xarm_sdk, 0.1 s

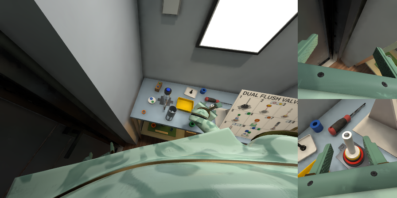R 297 -451 111, 36 -78 -51, -91 -42 0, 59. L 211 242 24, 76 20 -61, 25 -97 -1, 110. Base. Camera 92 -15 671, 53 -11 -84, -21 -98 0
right.set_servo_cartesian([297.3, -450.8, 110.6, 179.7, -59.1, -65.0])
right.set_gripper_position(458)
left.set_servo_cartesian([210.7, 241.6, 23.6, -179.5, -52.2, 14.3])
left.set_gripper_position(850)
base.move(0.0, 0.0, 0.0)

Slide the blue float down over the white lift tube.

right.set_servo_cartesian([316.5, -452.8, 142.7, 180.2, -58.9, -63.7])
right.set_gripper_position(502)
base.move(0.1, 0.0, 0.0)
